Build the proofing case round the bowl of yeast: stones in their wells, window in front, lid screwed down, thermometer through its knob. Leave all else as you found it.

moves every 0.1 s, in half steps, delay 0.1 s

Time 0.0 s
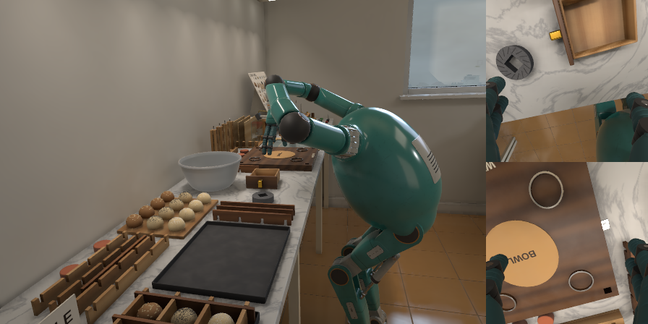C514 R537577669499600500446500416126t500425646i512574647m488574647e587532724 L526570583500600501554500584126t500575645i512426647m488426647e535541515

hold
R500494500e498502501 L500496500
R500484500e492510501 L502484499e494494502
R502468499501500502500e489506500 L502470499501500502500e494484502
R502456499e490496497 L500456500e495472504
R502448499e493484492 L502448499e498464505
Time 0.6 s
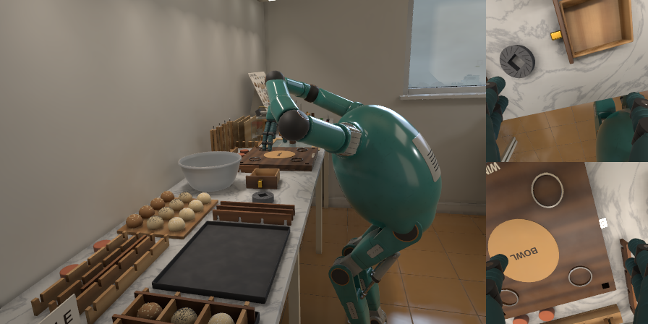C514 R537572668498600500446499416126t500425646i512574647m488574647e586533724 L526565583499600501554500584126t500575645i512426647m488426647e534540515

R500456500e495480491 L502456499500500500500e501464502
R500464500e500478494 L500466500e504464499
R500466500503500501500e502474493 L500466500501500502500e507460495
R502462499e504470492 L502462499e509456495
R502460499e505468492 L502462499e511452494
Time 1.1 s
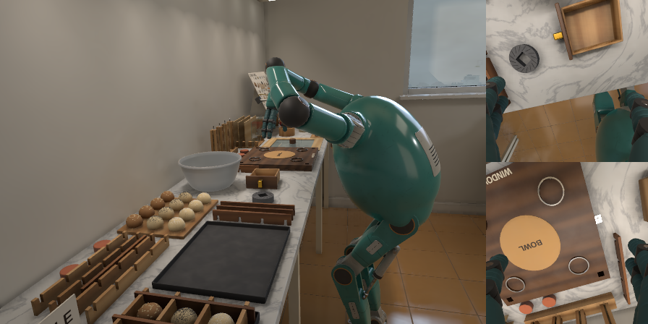C514 R537560668498600501446500416126t500425646i512574647m488574647e585527722 L527554583498600502554500584126t500575645i512426647m488426647e535530516

R502460499e507468491 L501462497e512450493
R500460500e509468490 L501460497e516446492
R500458500501500502500e512466487 L500458500501500502500e519442493
R502460499e514466486 L500460500e521438492
R500462500500500500500e514468482 L500460500500500500500e525434493
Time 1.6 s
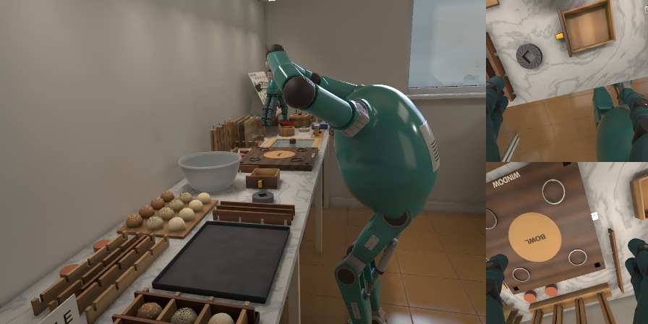C514 R538548668497600502446500416126t500425646i512574647m488574647e588518719 L527542582497600502554500584126t500575645i512426647m488426647e539515514

R498468501499500498500e518470478 L498464501e529428493
R496482501499500498500e521478475 L496478501499500498500e538420494
R497498503497500497500e511500483 L494492502499500496500e532436499
R497508503497500497500e500514494 L494504502e514468503
R497514503 L496510501497498497500
